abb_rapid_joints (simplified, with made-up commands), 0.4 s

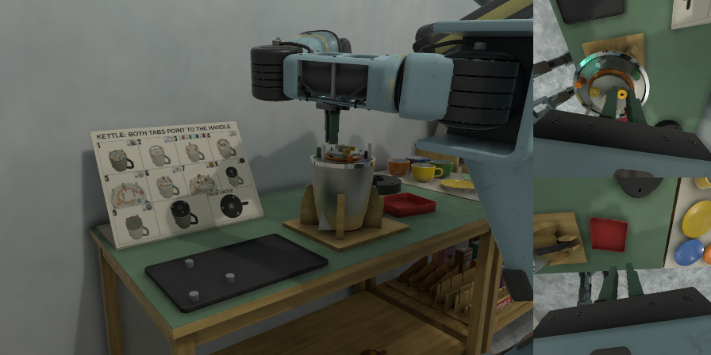R joints 129 69 -80 122 -74 106 -125, 393 -329 297, -1 0 -100, 1 -100 0, 16. L joints 121 14 -83 91 95 -98 137, 481 11 242, -1 0 -100, 85 -52 -1, 16. Torso joints 405. Base. Camera -159 874 395, 69 -68 -23, -70 -71 0
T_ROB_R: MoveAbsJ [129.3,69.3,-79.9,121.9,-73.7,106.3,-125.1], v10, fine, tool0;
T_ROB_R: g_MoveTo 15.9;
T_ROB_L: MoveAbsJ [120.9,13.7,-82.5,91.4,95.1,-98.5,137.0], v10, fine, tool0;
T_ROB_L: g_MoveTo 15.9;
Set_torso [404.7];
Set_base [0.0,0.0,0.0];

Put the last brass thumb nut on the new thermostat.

T_ROB_L: MoveAbsJ [120.7,13.8,-82.6,91.6,94.9,-98.3,136.9], v10, fine, tool0;
T_ROB_L: g_MoveTo 9.1;
